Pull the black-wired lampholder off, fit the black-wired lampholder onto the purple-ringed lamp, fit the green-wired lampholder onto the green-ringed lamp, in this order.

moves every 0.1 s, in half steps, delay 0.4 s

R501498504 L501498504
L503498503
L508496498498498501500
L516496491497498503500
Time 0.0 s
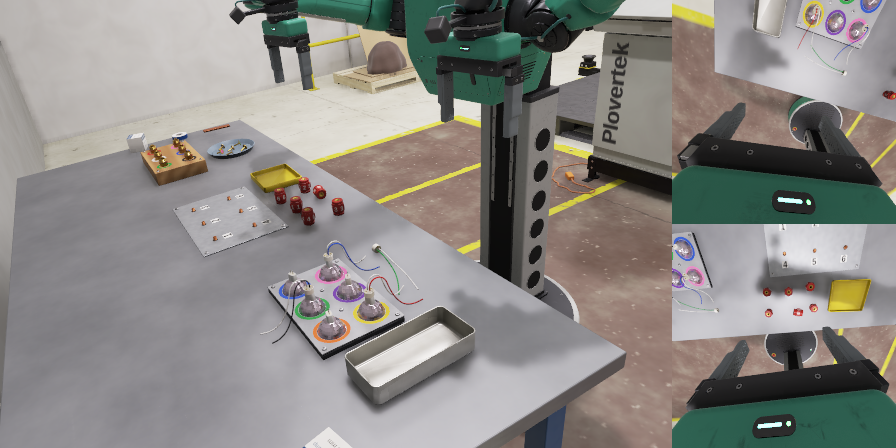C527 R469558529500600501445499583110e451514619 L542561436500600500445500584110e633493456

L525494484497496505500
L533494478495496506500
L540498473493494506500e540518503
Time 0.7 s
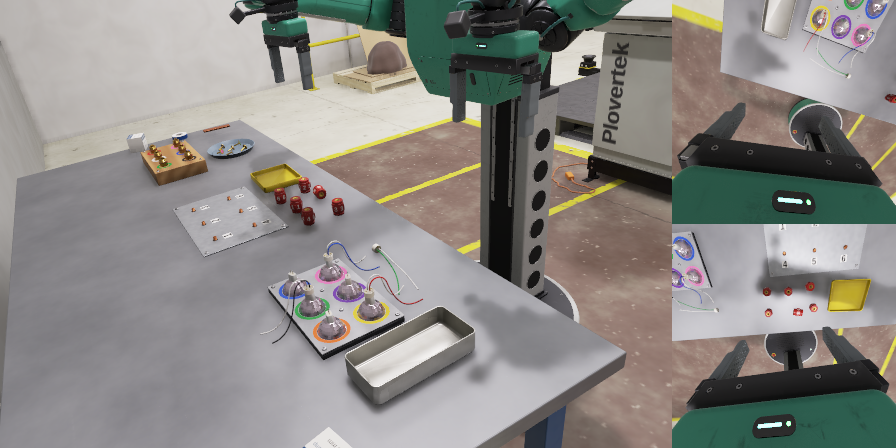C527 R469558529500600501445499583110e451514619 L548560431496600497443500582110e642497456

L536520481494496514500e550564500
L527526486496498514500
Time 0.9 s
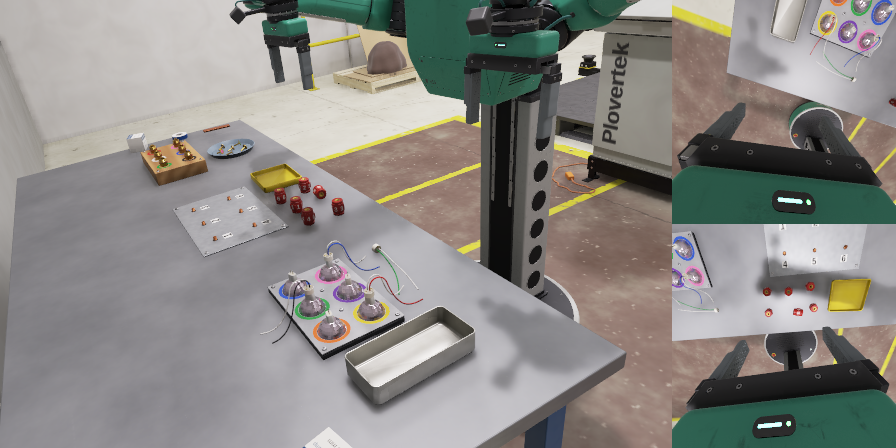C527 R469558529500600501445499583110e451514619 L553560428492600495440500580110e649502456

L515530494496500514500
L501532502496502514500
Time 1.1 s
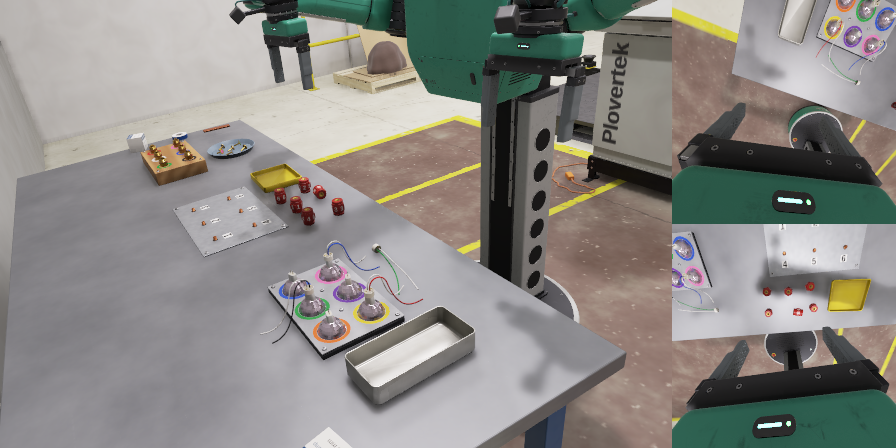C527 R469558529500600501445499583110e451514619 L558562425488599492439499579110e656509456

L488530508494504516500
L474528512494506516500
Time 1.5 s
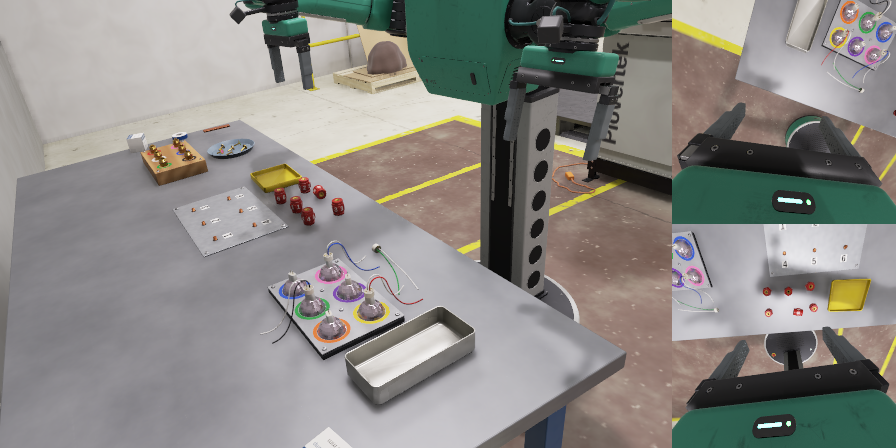C527 R469558529500600501445499583110e451514619 L563569422477597489438494579110e664527456

L448512528494512514500e473580485
L444504529492512515500
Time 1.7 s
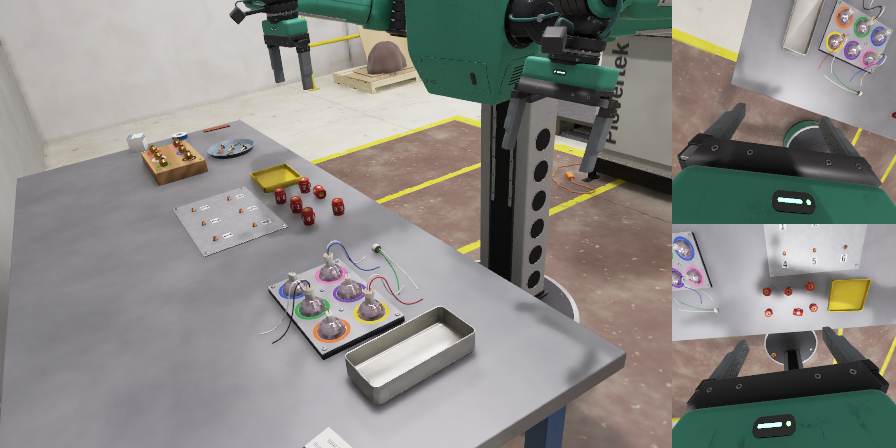C527 R469558529500600501445499583110e451514619 L560572422470595488440492580110e665537455

L445500531491510513500
L448496530493510512500e459552487
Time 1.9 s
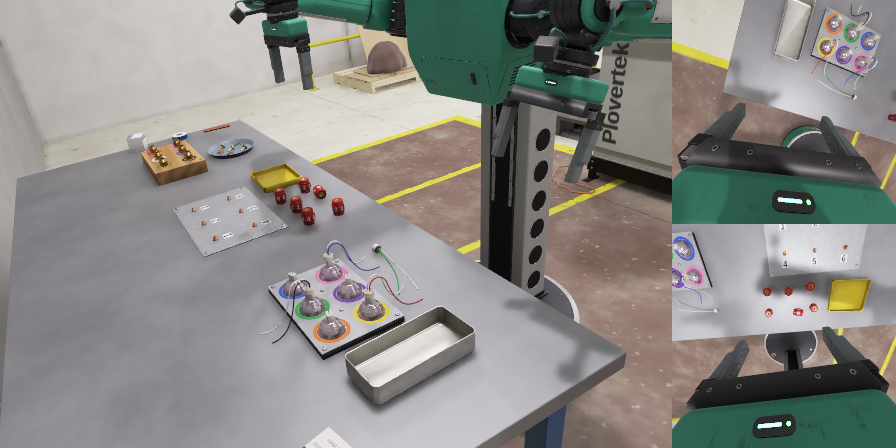C527 R469558529500600501445499583110e451514620 L556575424465593487443490582110e663544454

L454490528495510510500e466538489
L463490523494508508500e466532491
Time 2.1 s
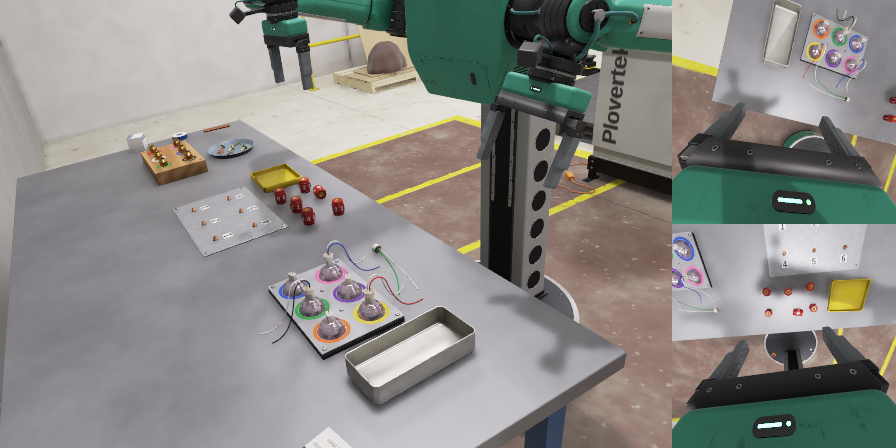C527 R469558529500600501445499583110e451514619 L549576427459590486448490585110e659551452

L472492519496506507500e477522494
L483494513497504505500e480514496
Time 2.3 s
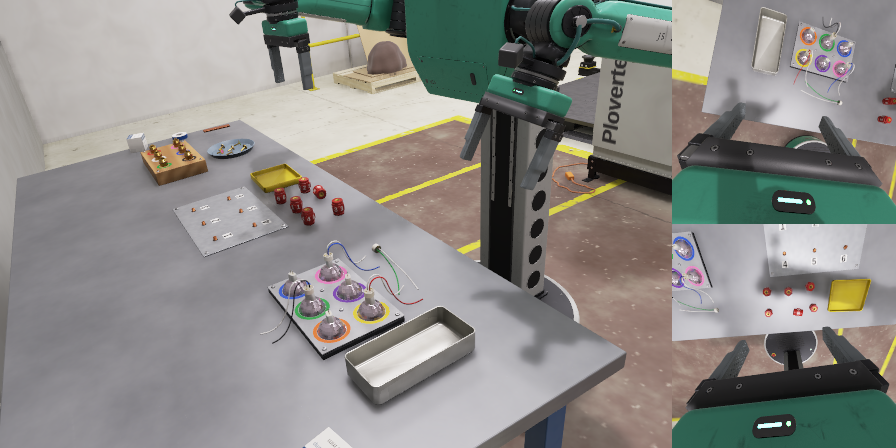C527 R469558529500600501445499583110e451514619 L543576430455588485452490587110e655557451

L494494508e489508497
L499498504
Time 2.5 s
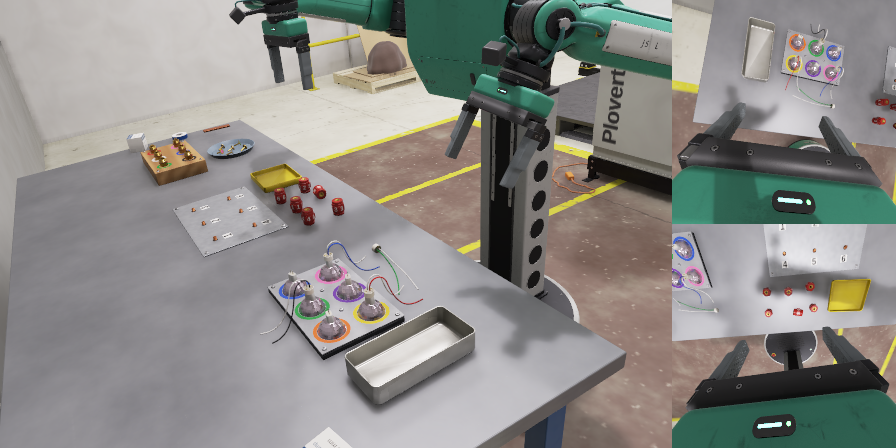C527 R469558529500600501445499583110e451514619 L539575432452586485454490588110e653558450

hold
hold
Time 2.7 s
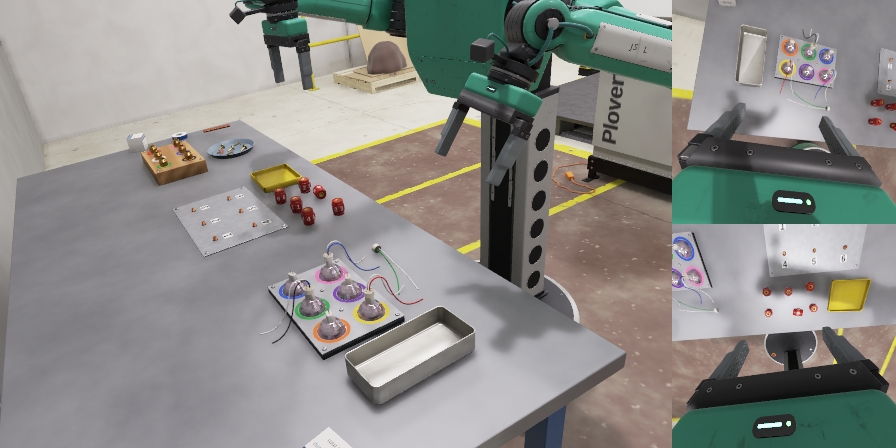C527 R469558529500600501445499583110e451514619 L536575434449585485457490590110e651560449

hold
hold
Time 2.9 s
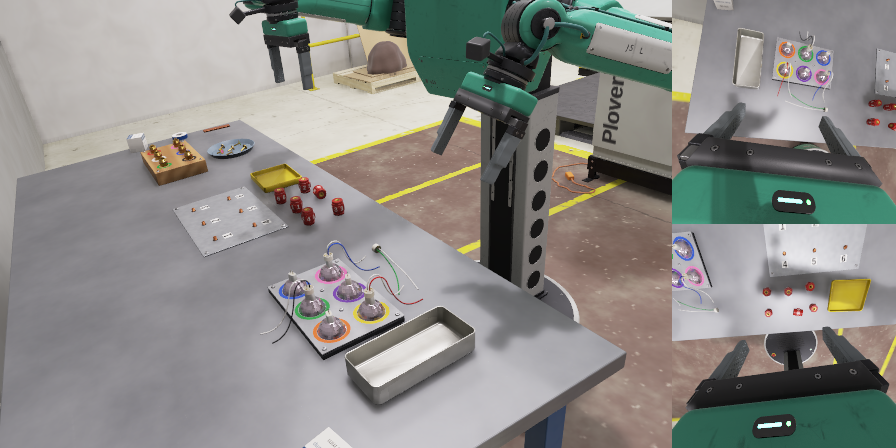C527 R469558529500600501445499583110e451514619 L535575434449584484457491590110e650561449

L501496504
L502494506
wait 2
L501498504500500500460
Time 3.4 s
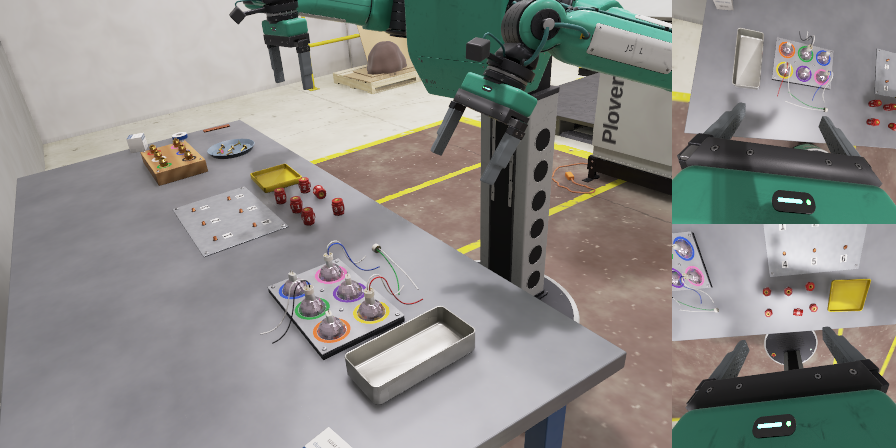C527 R469558529500600501445499583110e451514619 L535575434449584485457491590110e650561449

L492502502495500497460
L482506501490500495460
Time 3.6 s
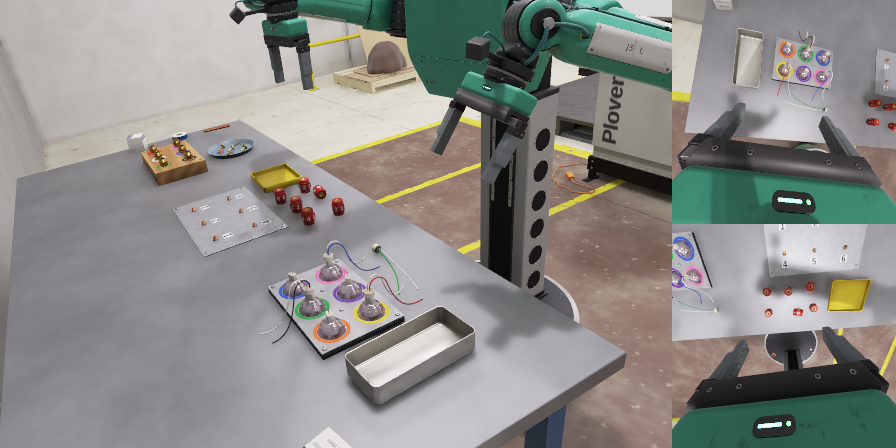C527 R469558529500600501445499583110e451514619 L535574434448584485457490590110e650561449

L458512500489500493460
L437518498491500492469
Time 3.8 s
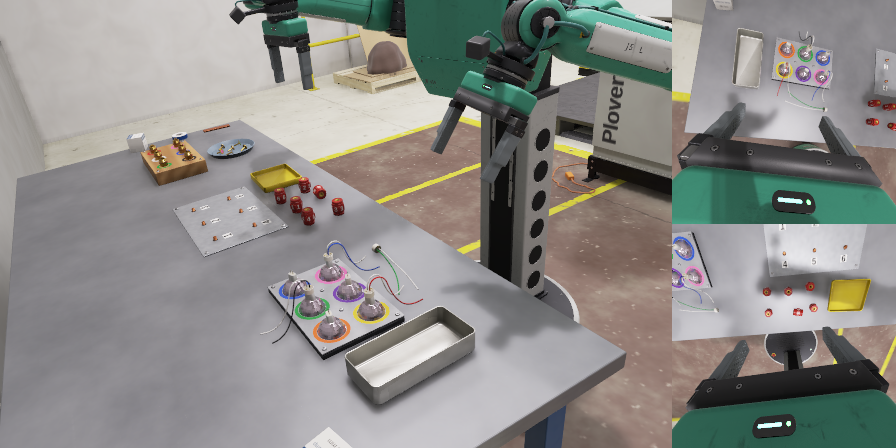C527 R469558529500600501445499583110e451514619 L535574434448584485457491590110e650561449

L420522497494498493500
L413524495499498496500
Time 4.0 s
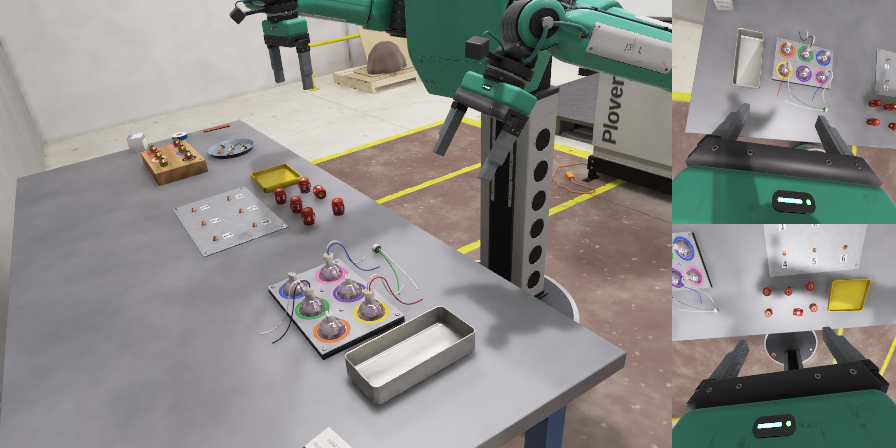C527 R469558529500600501445499583110e451514619 L534575434450585483457493590076e647564448

L411526495501498498500
L411526495501498496500
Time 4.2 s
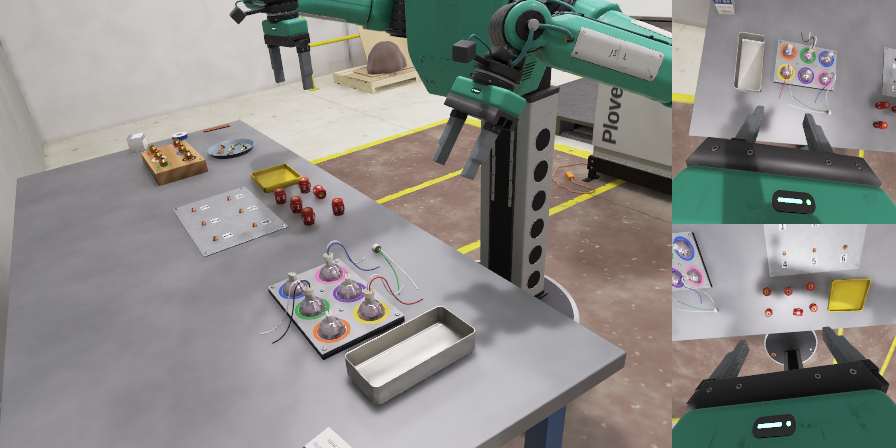C527 R469558529500600501445499583110e451514619 L528577434452585480457498590038e637570447

L413526497
L413526495501498498500
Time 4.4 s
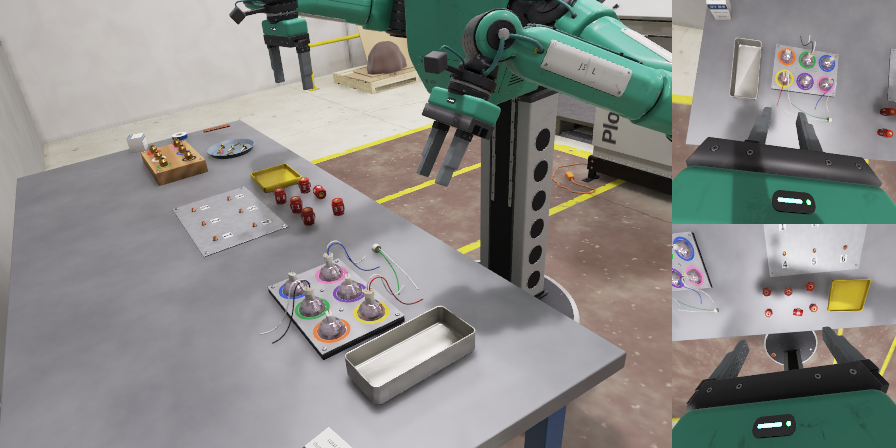C527 R468558529500600501445499583110e451514619 L519580433454586478457500590037e625574446

L411528495501498498500
L411528495501498498500
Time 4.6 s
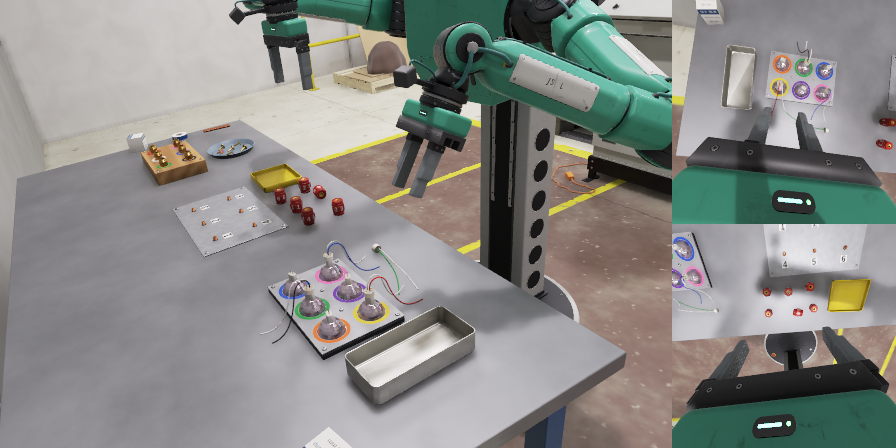C527 R468558529500600501445499583110e451514619 L511582432455587479456499590037e619576446

L415534494501496498500
L419540495501498498500
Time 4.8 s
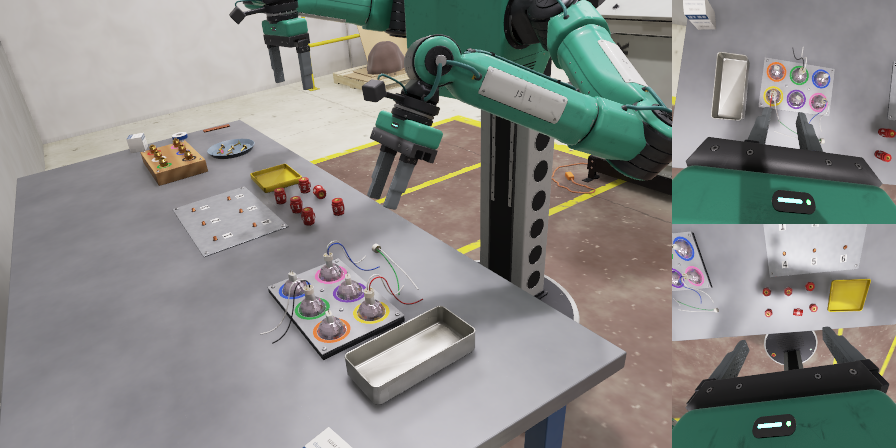C527 R469558529500600501445499583110e451514619 L499586431457588479456500590037e604579447

L436552496499498498500
L453562497499498498500
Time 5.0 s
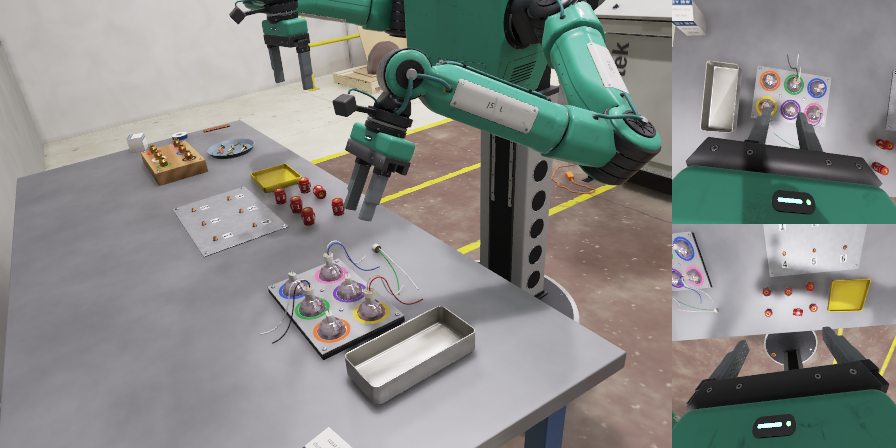C527 R469558529500600501445499583110e451514619 L489589430459589480455500589037e594580449

L477558499501498498500
L492544500
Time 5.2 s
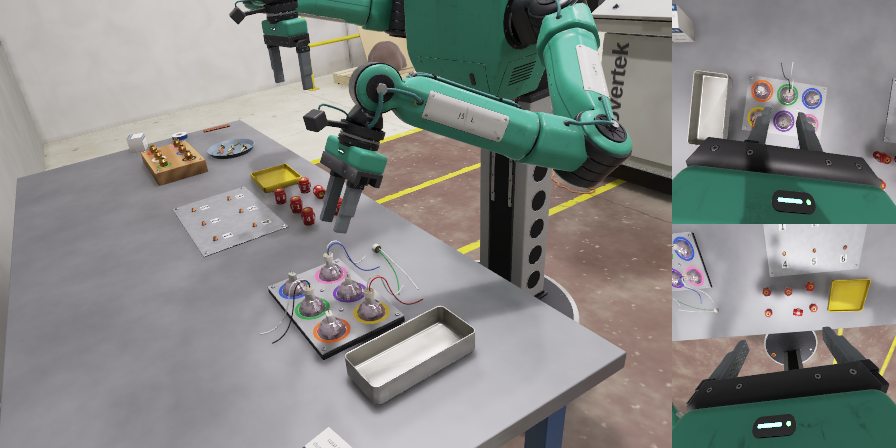C527 R468558529500600501445499583110e451514619 L482592429460589480454499589037e589580451

L500520500
hold
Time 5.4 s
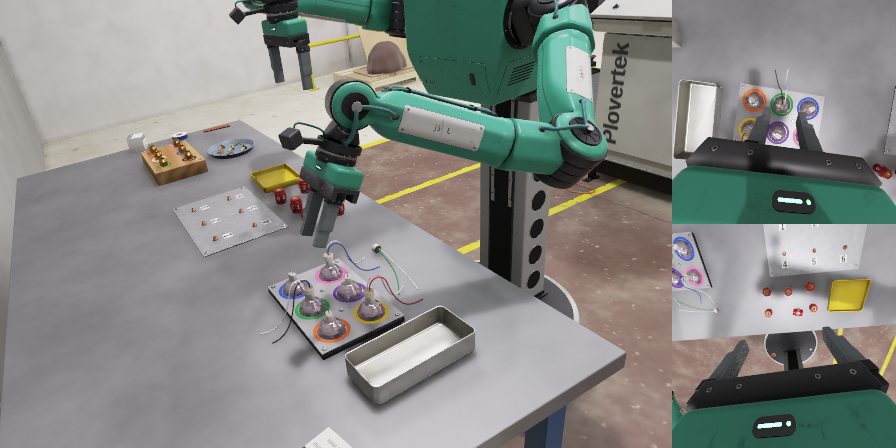C527 R468558529500600501445499583110e451514619 L474598429461590480454500589037e582581453

hold
L501498502
